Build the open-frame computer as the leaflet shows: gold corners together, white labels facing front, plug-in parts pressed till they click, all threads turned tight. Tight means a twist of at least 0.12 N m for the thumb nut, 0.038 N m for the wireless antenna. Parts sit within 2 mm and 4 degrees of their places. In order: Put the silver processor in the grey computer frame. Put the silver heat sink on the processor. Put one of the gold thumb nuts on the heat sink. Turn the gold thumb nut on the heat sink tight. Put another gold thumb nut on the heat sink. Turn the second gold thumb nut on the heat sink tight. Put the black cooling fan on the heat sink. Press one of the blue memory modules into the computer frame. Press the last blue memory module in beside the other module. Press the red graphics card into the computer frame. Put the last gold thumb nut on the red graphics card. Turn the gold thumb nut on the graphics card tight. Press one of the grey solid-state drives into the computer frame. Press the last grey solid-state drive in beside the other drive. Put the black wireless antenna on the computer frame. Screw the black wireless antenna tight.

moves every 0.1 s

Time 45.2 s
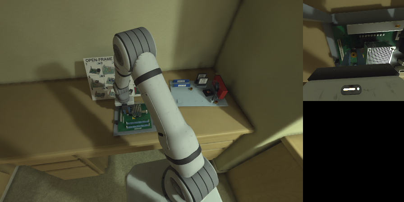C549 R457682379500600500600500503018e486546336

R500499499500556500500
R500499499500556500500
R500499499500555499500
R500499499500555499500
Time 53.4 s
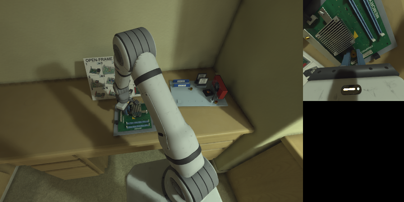C549 R457682379500600500458499409018e486546337

hold
R500499500500500500500
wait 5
R500498500
hold
hold
R500498500500500500510
R500498500500500500508
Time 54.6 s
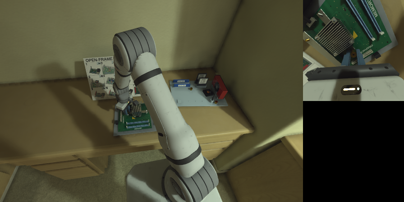C549 R457682379500600500456500410018e486546336

hold
hold
hold
hold
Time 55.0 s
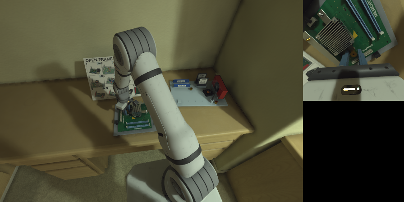C549 R457681379500600500456500410026e487546336

R500500499500487500500
R500500499500465500500
R500500500500450500500
R500500500500446500500
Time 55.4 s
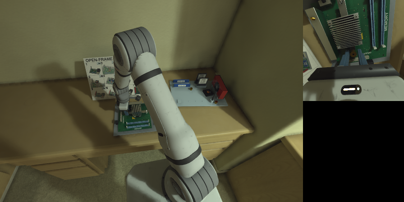C549 R457681379500600500509500400026e486546336

R500500500500445500500
R500499500499444500500
R500499500499444500500
R500500500500445500500
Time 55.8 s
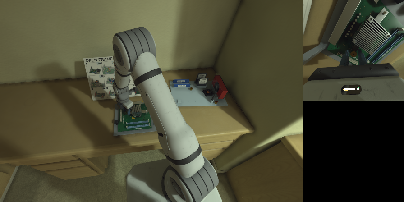C549 R457681379500600500580500440026e486546336

R500500500500445500500
R500500500499445500500
R500500500499445500500
R500500499500445501500
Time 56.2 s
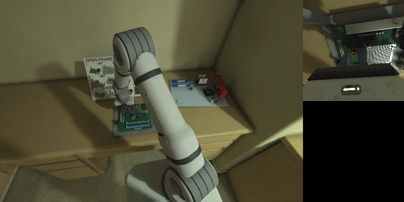C549 R457681379500600500598500518026e486546336

R500499499500444501500
R501499500500444500500
R500500501500445500500
R500500500500445500500
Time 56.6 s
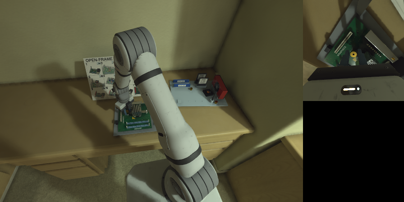C549 R457681379499600500553500585026e487546336

R500500500500445500500
R500500500500445500500
R500500500500445500500
R500499499500444500500
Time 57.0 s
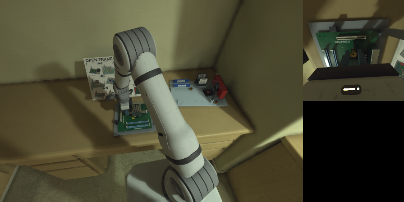C549 R457681379500600500472500596026e487546336

R500499499500444500500
R500500500500445500500
R500500500500445500500
R500500500500445500500
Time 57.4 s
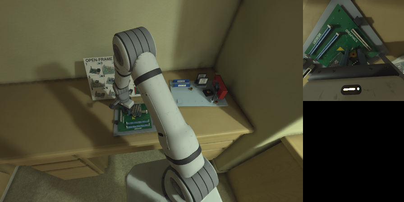C549 R457681379500600500410500544026e486546336

R500500500500445500500
R500500500500444500500
R500500500500457500500
R500499500500479500500
